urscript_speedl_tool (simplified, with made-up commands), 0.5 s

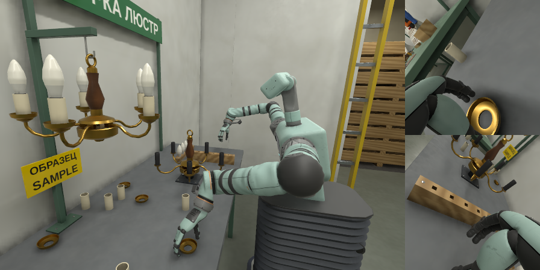R 162 377 1418, 0 100 0, -71 0 -71, 46, tips 13 10 105, 20 68 105, 5 68 106. L -35 478 531, 0 100 0, 67 0 75, 74, tips 13 4 105, 20 -82 106, 6 -82 105. Base. Camera 498, 0 24 97, 100 -2 0

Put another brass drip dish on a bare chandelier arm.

right: speedl(in_tool([0.000, 0.000, 0.000, 0.00, 0.00, 0.00]), a=5)
right: rq_move(109)
right: set_thumb([0.000, 0.000, 0.000])
right: set_index([0.000, 0.000, 0.000])
right: set_middle([0.000, 0.000, 0.000])
left: speedl(in_tool([0.000, 0.000, 0.005, 0.00, 0.00, 0.01]), a=5)
left: rq_move(74)
left: set_thumb([0.000, -0.019, 0.000])
left: set_index([0.000, 0.018, 0.000])
left: set_middle([0.000, 0.020, 0.000])
set_base([0.000, 0.000, 0.000])
